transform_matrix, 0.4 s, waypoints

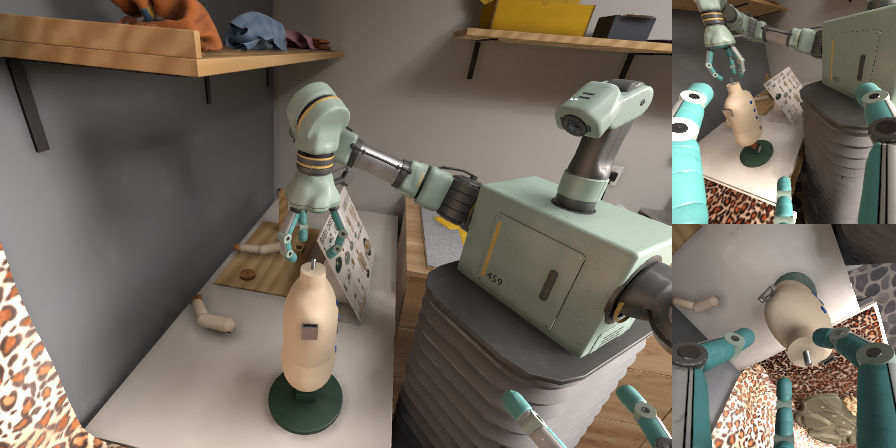R 434 -209 394, 2 -2 -100, 16 99 -2, 66, tips 0 -41 147, 35 20 147, -35 20 146. L 353 216 405, -28 -96 -7, -90 23 37, 142, tips 0 82 147, 71 -41 147, -71 -41 147. Base. Camera 670 281 731, -45 -76 -47, -88 47 8
right matrix: -0.987 0.161 0.015 0.434 0.161 0.987 -0.021 -0.209 -0.018 -0.018 -1.000 0.394; gripper: 0.066; thumb: 0.000 -0.041 0.147; index: 0.035 0.020 0.147; middle: -0.035 0.020 0.146
left matrix: 0.343 -0.897 -0.277 0.353 -0.163 0.234 -0.959 0.216 0.925 0.374 -0.066 0.405; gripper: 0.142; thumb: 0.000 0.082 0.147; index: 0.071 -0.041 0.147; middle: -0.071 -0.041 0.147
base: 0.000 0.000 0.000

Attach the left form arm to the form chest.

right matrix: -0.995 -0.092 0.048 0.448 -0.096 0.990 -0.105 -0.304 -0.038 -0.109 -0.993 0.345; gripper: 0.068; thumb: 0.000 -0.042 0.147; index: 0.037 0.021 0.147; middle: -0.036 0.021 0.146
left matrix: 0.343 -0.899 -0.274 0.353 -0.166 0.230 -0.959 0.214 0.925 0.374 -0.070 0.405
